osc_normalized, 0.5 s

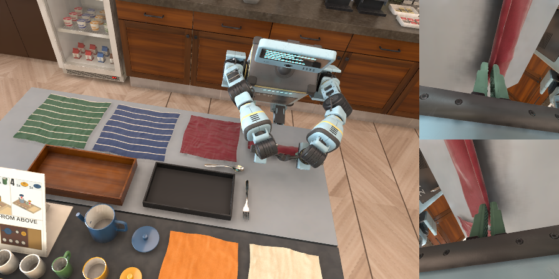R 586 -87 34, -62 0 -78, 78 0 -62, 7. L 579 97 32, -64 0 -77, -77 -1 64, 7. Base. Camera 1478 -282 1010, -69 -2 -73, -12 99 9

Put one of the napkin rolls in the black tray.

[-0.008, -0.004, -0.004, 0.001, -0.030, -0.001, 0.58, -0.005, -0.005, 0.001, 0.001, -0.030, 0.001, 0.57, 0.000, 0.000, 0.000]
